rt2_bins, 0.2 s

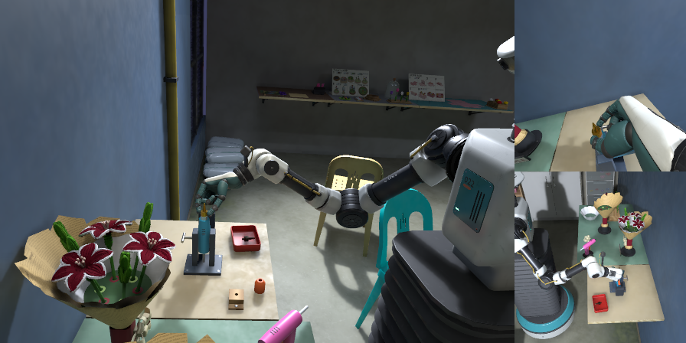R 628 -300 191, 34 66 -67, 89 -46 0, 9, tips 15 30 125, 15 64 125, 7 44 74, -10 40 66, -22 39 59. Base. Camera 602 582 697, -12 -91 -39, -99 10 7

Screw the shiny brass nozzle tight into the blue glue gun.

0 128 128 128 127 128 118 238 128 126 127 128 126 128 128 128 128 128 128 128 128 128 128 128 128 128
